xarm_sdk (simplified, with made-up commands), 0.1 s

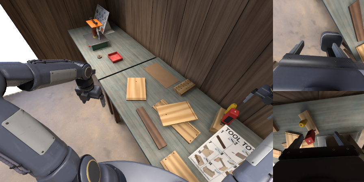R 530 -518 283, 0 0 -100, -73 -68 0, 108. L 391 318 282, 0 1 -100, 0 -100 -1, 100. Base. Head 12 49. Camera 46 13 841, 64 14 -76, 21 -98 0
right.set_servo_cartesian([529.5, -517.9, 283.2, -180.0, 0.4, -46.8])
right.set_gripper_position(831)
left.set_servo_cartesian([390.5, 318.1, 282.4, -179.6, 0.1, -0.1])
left.set_gripper_position(773)
base.move(0.0, 0.0, 0.0)
head.move(11.9, 49.2)

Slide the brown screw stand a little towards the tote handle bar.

right.set_servo_cartesian([531.3, -516.4, 282.7, -180.2, 0.4, -46.7])
left.set_servo_cartesian([392.3, 319.3, 281.1, -179.7, 0.2, -0.1])
base.move(18.2, 14.4, 0.3)
